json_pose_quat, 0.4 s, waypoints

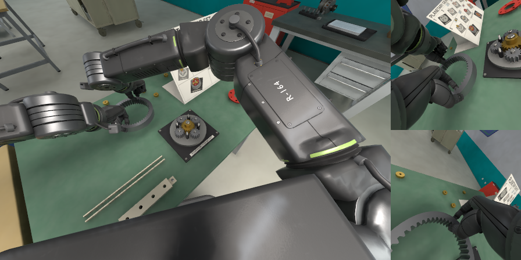R 541 127 124, 0 0 -100, 97 -24 0, 2, tips 13 29 103, 14 49 105, 6 38 52, -9 36 47, -18 35 43. L 411 161 125, 0 0 -100, -97 25 0, 1, tips 13 -30 104, 13 -48 105, 5 -38 53, -9 -36 47, -18 -35 42. Base. Head -12 57. Camera 123 -11 485, 53 -12 -84, -22 -98 0
{"right": {"position": [0.541, 0.127, 0.124], "rotation": [0.003, 0.788, 0.616, 0.000], "gripper": 0.002, "thumb": [0.013, 0.029, 0.103], "index": [0.014, 0.049, 0.105], "middle": [0.006, 0.038, 0.052], "ring": [-0.009, 0.036, 0.047], "little": [-0.018, 0.035, 0.043]}, "left": {"position": [0.411, 0.161, 0.125], "rotation": [0.000, -0.614, 0.789, -0.002], "gripper": 0.001, "thumb": [0.013, -0.030, 0.104], "index": [0.013, -0.048, 0.105], "middle": [0.005, -0.038, 0.053], "ring": [-0.009, -0.036, 0.047], "little": [-0.018, -0.035, 0.042]}, "base": [0.000, 0.000, 0.000], "head": [-0.218, 0.993]}

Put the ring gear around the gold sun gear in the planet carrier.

{"right": {"position": [0.499, -0.012, 0.126], "rotation": [0.002, 0.723, 0.690, 0.001], "gripper": 0.000, "thumb": [0.016, 0.057, 0.089], "index": [0.019, 0.019, 0.087], "ring": [-0.009, 0.036, 0.046]}, "left": {"position": [0.366, -0.005, 0.126], "rotation": [-0.001, -0.690, 0.724, 0.000], "gripper": 0.000, "thumb": [0.017, -0.058, 0.089], "index": [0.019, -0.021, 0.089], "ring": [-0.009, -0.036, 0.046]}, "base": [0.000, 0.000, -0.001], "head": [-0.215, 0.992]}
